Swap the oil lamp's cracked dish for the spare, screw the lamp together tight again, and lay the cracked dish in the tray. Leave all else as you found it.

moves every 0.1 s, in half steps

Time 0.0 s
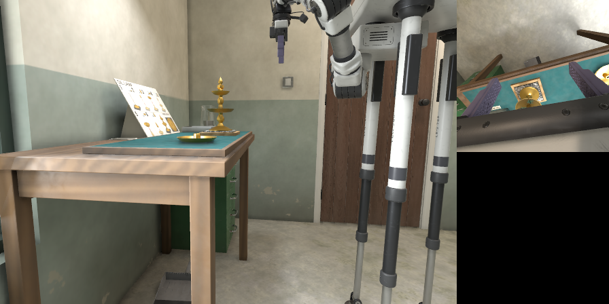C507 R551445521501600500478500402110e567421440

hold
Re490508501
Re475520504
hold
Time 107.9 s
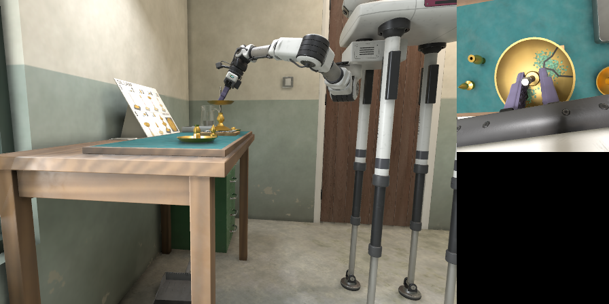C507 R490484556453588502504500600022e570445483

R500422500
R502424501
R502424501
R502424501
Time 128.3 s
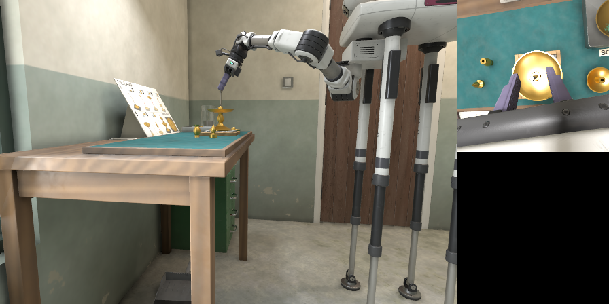C507 R490468556453588502504500600043e570440485

R481426464500500488500
R468450439497500480500
R460480420497500473500
R454510410499500469500
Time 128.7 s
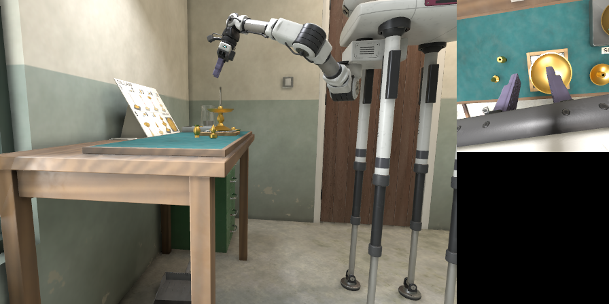C507 R486457547463593501505500600043e568435489

R452526409499500469500
R455542413498500471500
R457558421498498474500
R463574431498498478500
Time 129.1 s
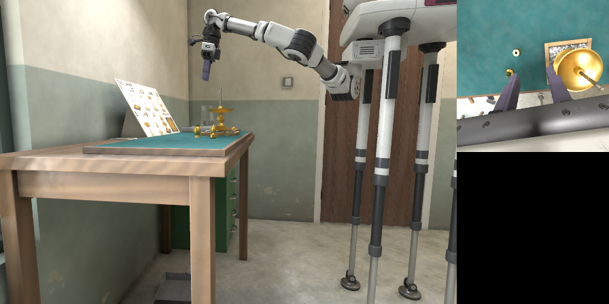C507 R475465527487599501504499600043e561438495

R470586442496500482500
R477596455496500486500
R482602467499500490500
R488602477499500493500
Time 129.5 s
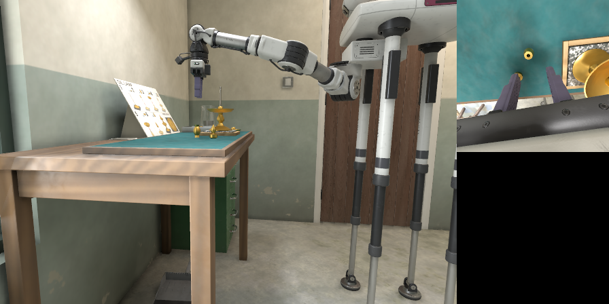C507 R470485517498600500504500600043e557447497

R493596487
R496580495
R497558496
R499534497
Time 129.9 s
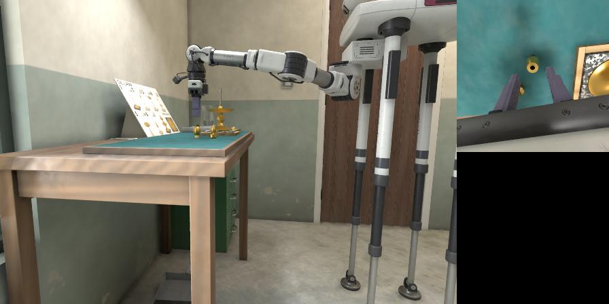C507 R469501515500600500505500600043e556456495

R500514500500500500500
hold
hold
hold
R500514500
